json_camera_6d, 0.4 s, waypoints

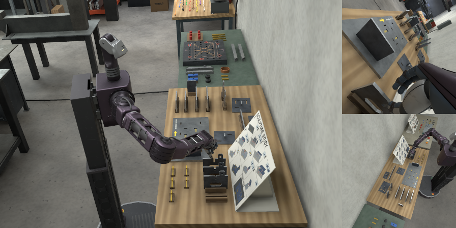R 197 199 1694, 32 79 52, 5 -56 83, 21, tips 12 23 104, 20 56 105, 6 57 105, -8 34 56, -18 32 50. Base. Camera 1246, -7 -83 -56
{"arm": {"position": [0.197, 0.199, 1.694], "rotation": [-0.945, 0.244, 0.220, 0.048, -0.560, 0.827], "gripper": 0.021, "thumb": [0.012, 0.023, 0.104], "index": [0.020, 0.056, 0.105], "middle": [0.006, 0.057, 0.105], "ring": [-0.008, 0.034, 0.056], "little": [-0.018, 0.032, 0.050]}, "base": [0.000, 0.000, 0.000]}

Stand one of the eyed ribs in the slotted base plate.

{"arm": {"position": [0.198, 0.222, 1.709], "rotation": [-0.945, 0.243, 0.220, 0.048, -0.560, 0.827], "gripper": 0.021, "thumb": [0.012, 0.022, 0.104], "index": [0.020, 0.056, 0.105], "middle": [0.006, 0.058, 0.105], "ring": [-0.008, 0.034, 0.055], "little": [-0.017, 0.033, 0.049]}, "base": [0.000, 0.000, 0.000]}
